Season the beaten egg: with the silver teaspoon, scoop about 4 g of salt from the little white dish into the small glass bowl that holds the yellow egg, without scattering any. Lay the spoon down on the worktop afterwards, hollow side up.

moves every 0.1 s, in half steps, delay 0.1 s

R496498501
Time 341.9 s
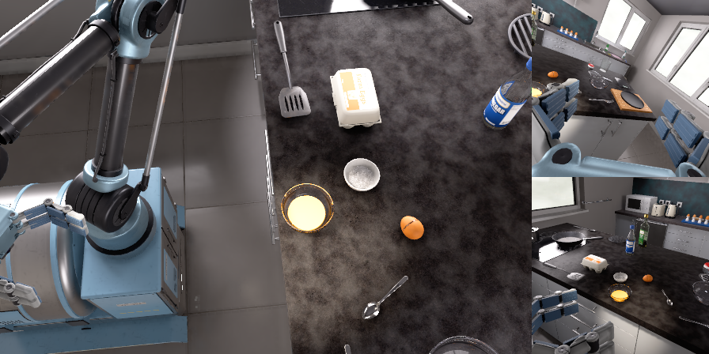C563 R419680308594507466469476408120

R502500500500496500500
R511504502498492502495
R528510504495484507500
R545514508492474510495
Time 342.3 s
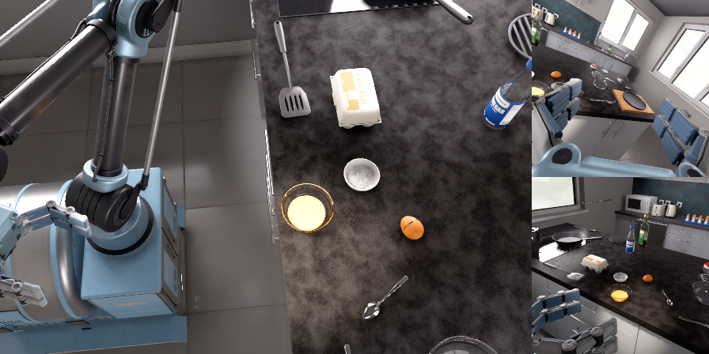C563 R421681308595508470473474407115

R561518509489464515500
R574524510487456517500
R583526512485452518492
R585528514484450518500
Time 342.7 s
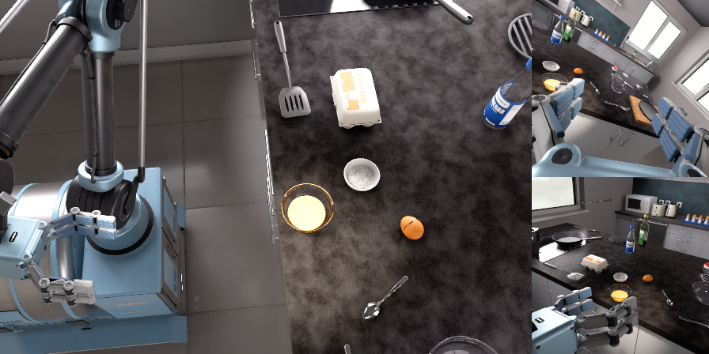C563 R435685310598517494500466406108

R585528514482450518500
R587528511482450518492
R591530513479448517500
R593532512477446515492
